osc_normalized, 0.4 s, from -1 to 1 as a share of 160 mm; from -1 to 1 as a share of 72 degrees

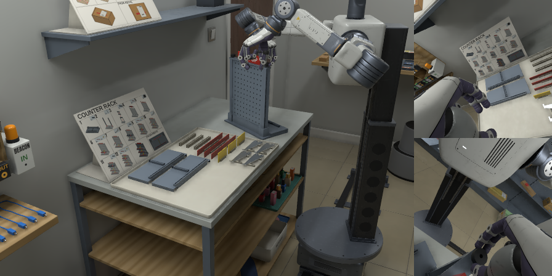R 419 34 372, 0 0 -100, -96 30 0, 21, tips 15 28 125, 24 65 126, 7 65 126, -10 40 66, -21 39 60. L 450 461 457, 0 0 -100, -100 7 0, 33, tips 15 -23 125, 24 -70 125, 6 -71 125, -10 -40 66, -21 -39 59. Base. Camera 364 1865 791, 17 -90 -40, -98 -18 -2

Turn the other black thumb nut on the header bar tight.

[-0.002, -0.003, -0.004, -0.002, 0.000, -0.481, 0.93, 0.014, 0.145, -0.041, -0.004, -0.031, -0.023, -0.006, -0.035, -0.030, 0.001, -0.005, -0.014, -0.002, -0.001, -0.016, 0.000, 0.000, 0.000, 0.000, 0.000, 0.000, 0.31, 0.000, 0.000, 0.000, 0.000, 0.000, 0.000, 0.000, 0.000, 0.000, 0.000, 0.000, 0.000, 0.000, 0.000, 0.000, 0.000, 0.000, 0.000]
